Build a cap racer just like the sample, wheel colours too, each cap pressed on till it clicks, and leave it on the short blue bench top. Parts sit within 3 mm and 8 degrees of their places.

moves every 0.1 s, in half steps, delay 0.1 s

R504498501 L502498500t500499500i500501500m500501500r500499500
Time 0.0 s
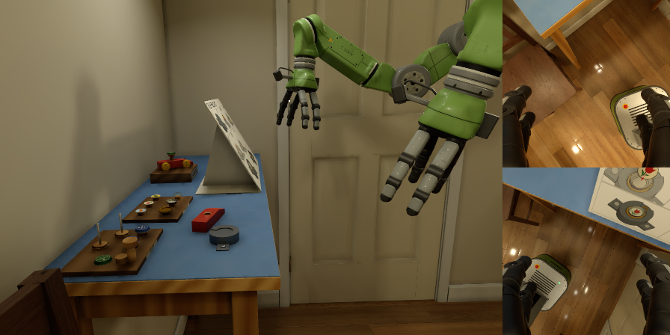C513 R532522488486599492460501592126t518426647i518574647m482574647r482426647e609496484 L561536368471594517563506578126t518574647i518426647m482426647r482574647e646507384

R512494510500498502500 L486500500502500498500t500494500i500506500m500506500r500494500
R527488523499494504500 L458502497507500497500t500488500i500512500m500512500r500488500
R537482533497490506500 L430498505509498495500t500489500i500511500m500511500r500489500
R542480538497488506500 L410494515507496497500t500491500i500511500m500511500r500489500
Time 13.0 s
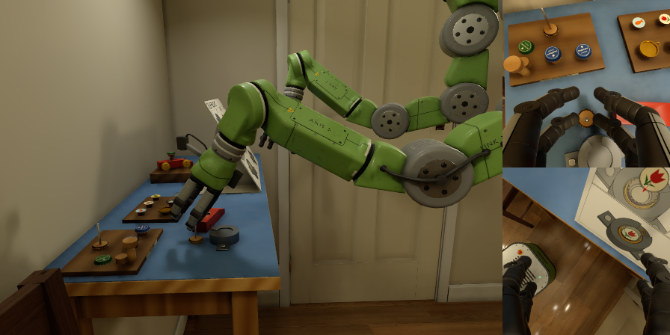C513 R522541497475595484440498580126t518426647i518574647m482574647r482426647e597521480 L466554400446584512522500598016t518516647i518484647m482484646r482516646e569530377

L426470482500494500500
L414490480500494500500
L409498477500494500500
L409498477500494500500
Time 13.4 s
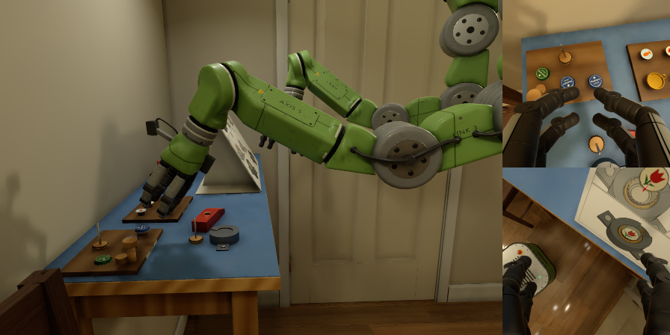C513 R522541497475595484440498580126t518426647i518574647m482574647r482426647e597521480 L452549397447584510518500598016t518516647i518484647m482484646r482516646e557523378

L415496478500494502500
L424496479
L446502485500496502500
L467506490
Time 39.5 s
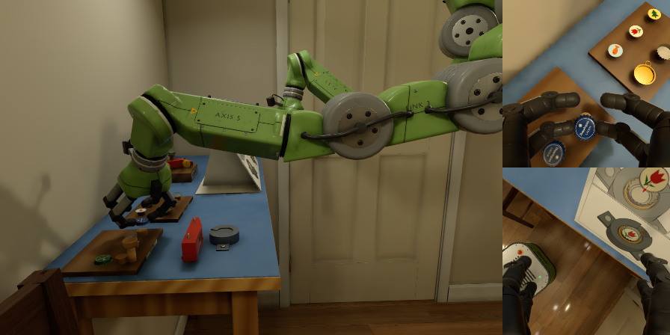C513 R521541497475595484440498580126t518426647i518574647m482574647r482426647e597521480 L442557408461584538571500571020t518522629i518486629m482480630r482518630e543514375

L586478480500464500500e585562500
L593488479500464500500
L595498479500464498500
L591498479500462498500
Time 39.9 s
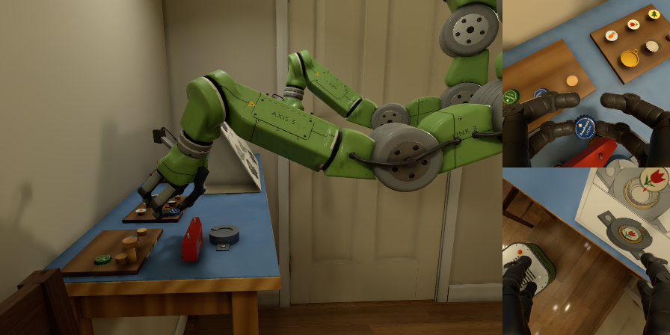C513 R522541497475595484440498580126t518426647i518574647m482574647r482426647e597521480 L458554404453584529552500585020t518522629i518486629m482480630r482518630e558525375

L588496480500464500500
L584496482500466500500
L565498485500474498500
L544500489498482498500
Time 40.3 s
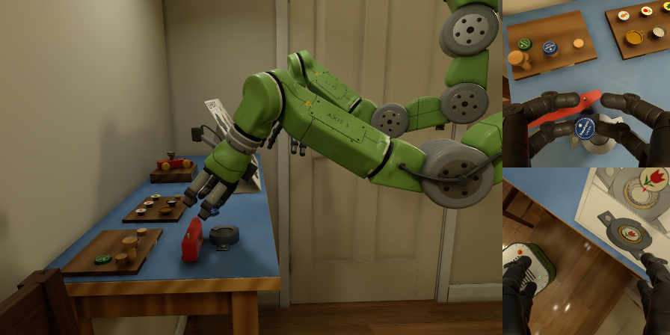C513 R522541497475595483440498580126t518426647i518574647m482574647r482426647e597521480 L477553399447583515527500596020t518522629i518486629m482480630r482518630e580532374

L523500494498490498500
hold
hold
hold
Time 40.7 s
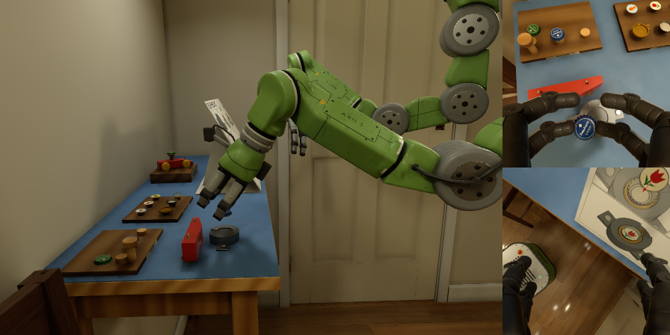C513 R522541497475595484440498580126t518426647i518574647m482574647r482426647e597521480 L480553398447584512523500597020t518522629i518486629m482480630r482518630e582532374

hold
hold
hold
hold
hold
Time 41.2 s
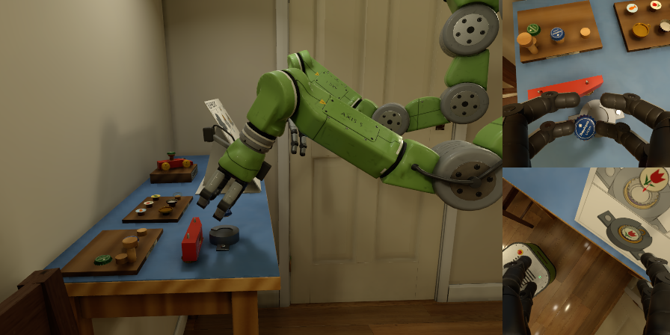C513 R522541497475595484440498580126t518426647i518574647m482574647r482426647e597521480 L480553398447584512523500597020t518522629i518486629m482480630r482518630e582532374

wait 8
L481498505
L458500511
L443500515
L441500514
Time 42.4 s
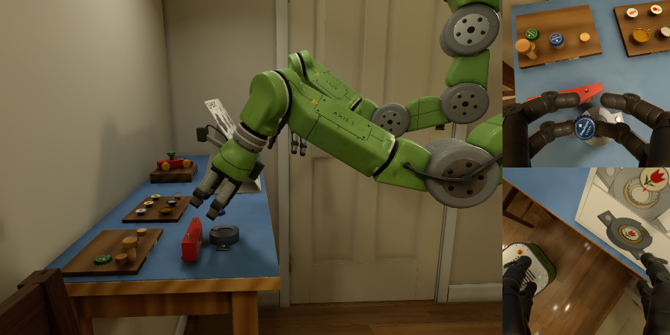C513 R522541497475595484440498580126t518426647i518574647m482574647r482426647e597521480 L476553399447584512523500597020t518522629i518486629m482480630r482518630e578531375

L456502511
L475506506
L491508503
L500510500
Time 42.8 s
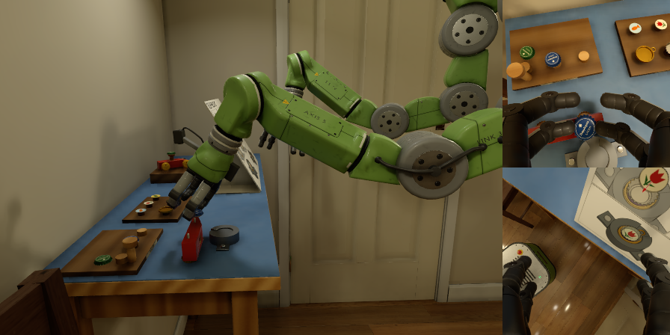C513 R522541497475595484440498580126t518426647i518574647m482574647r482426647e597521480 L466554402448584512523500597020t518522629i518486629m482480630r482518630e569528377

L502510498
L502508498
L502504500
hold
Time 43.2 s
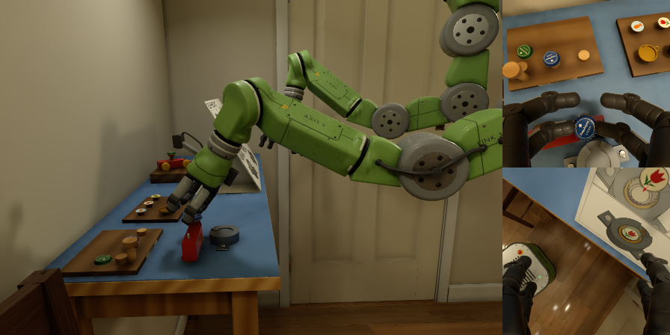C513 R522541497475595484440498580126t518426647i518574647m482574647r482426647e597521480 L465557402447584512523500597020t518522629i518486629m482480630r482518630e570529377

hold
hold
L500502500i500499500m500504498r500496498
L498504500t500503500i500494501m500499499r500502499
Lt500506501i500488502m500493500r500508500
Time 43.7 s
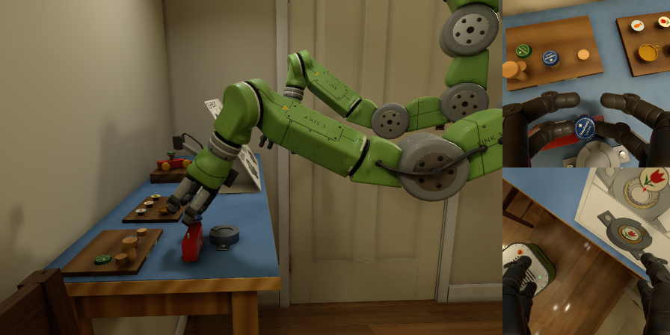C513 R522541497475595484440498580126t518426647i518574647m482574647r482426647e597521480 L465557402447584512523500597020t518522629i518486629m482480630r482518630e570529377

Lt500506502i500487502m500491501r500510501
Lt500504501i500491501r500509501
Lr500504500
L502496500r500502500
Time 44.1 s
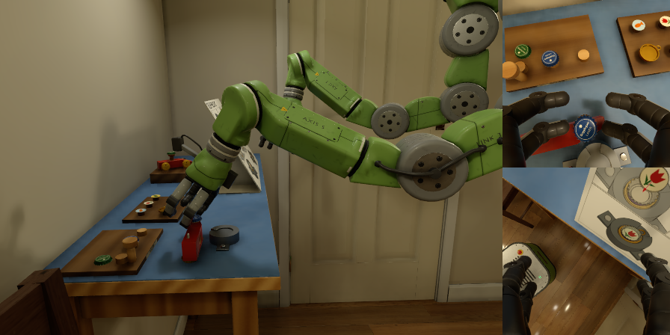C513 R522541497475595484440498580126t518426647i518574647m482574647r482426647e597521480 L465557402447584512523500597040t518528631i518472631m482472631r482528631e569529377

L500478500502506500500
L496462497502512500500
L477468490500520500500
L456486485500528500500
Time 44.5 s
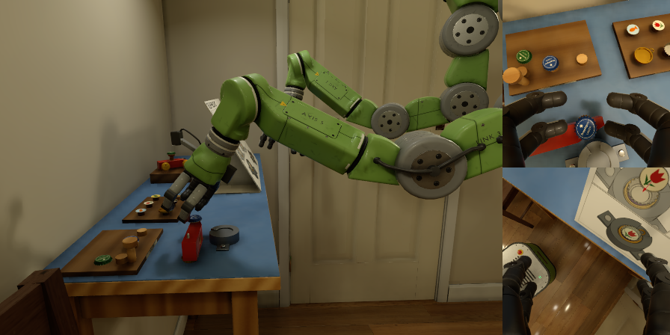C513 R522541497475595484440498580126t518426647i518574647m482574647r482426647e597521480 L464553402448584516529500596042t518529631i518471631m482471631r482529631e566527376

L445500479500532500500
L441504478500534500500
L441506478500534500500
L443504478502532502500
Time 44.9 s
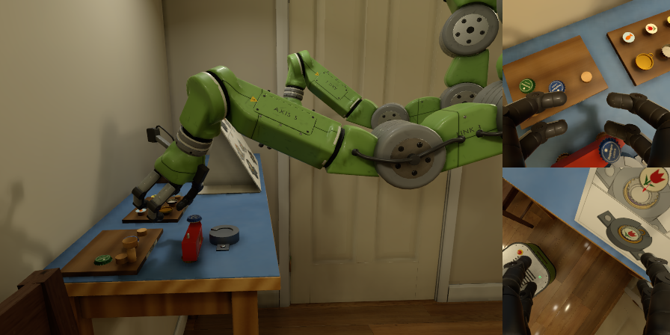C513 R522541497475595484440498580126t518426647i518574647m482574647r482426647e597521480 L452553398454584528551500586042t518529631i518471631m482471631r482529631e553520373

L446504481502530502500
L450506482500528502500
L466512486500522502500
L485516493502514502500
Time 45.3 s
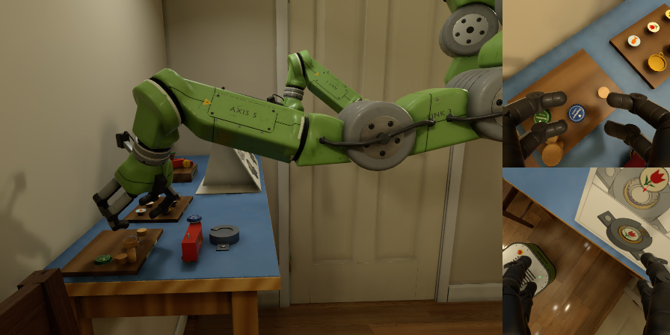C513 R522541497475595484440498580126t518426647i518574647m482574647r482426647e598521480 L440555394461584537568500573042t518529631i518471631m482471631r482529631e541512369

L498512498
hold
hold
hold
